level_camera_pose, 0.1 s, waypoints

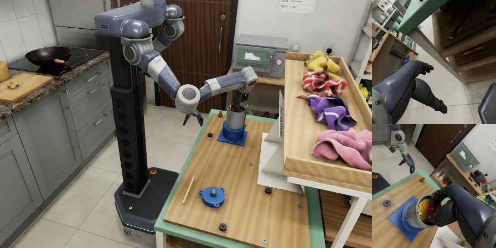R 269 656 1217, 0 100 -1, 5 1 100, 21, tips 15 27 125, 24 63 126, 6 64 126, -10 40 66, -21 39 59. L 63 986 1573, 0 100 0, -100 0 1, 96, tips 15 12 123, 21 -106 124, 4 -106 125, -13 -107 122, -28 -104 102. Base. Camera 1655, 1 53 85, 100 -2 0
R567664554500600499505501600021t500500500i500500500m500500500r500500500l500500500 L516747643500600500400500501096t500500500i500500500m500500500r500500500l500500500 B500500500

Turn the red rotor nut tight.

R567664554500600499545501589005t502520494i498493497m500492496r500500497l500500497 L516746643500600500400500503096
